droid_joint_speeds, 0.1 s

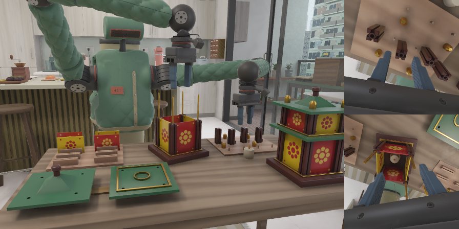R joints 130 11 -115 94 -49 75 34, 696 144 1034, -2 0 -100, 57 -82 -1, 64. L joints 123 78 -119 122 97 -89 -129, 607 459 861, 0 0 -100, 15 -99 0, 39. Torso joints 460. Camera 1490 -108 1115, -94 26 -22, 27 96 1

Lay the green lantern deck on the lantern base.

[-0.14, 0.16, 0.02, -0.11, -0.21, 0.15, -0.86, 0.42, 0.00, 0.00, 0.00, 0.00, -0.01, 0.01, 0.00, 0.65, 0.005]
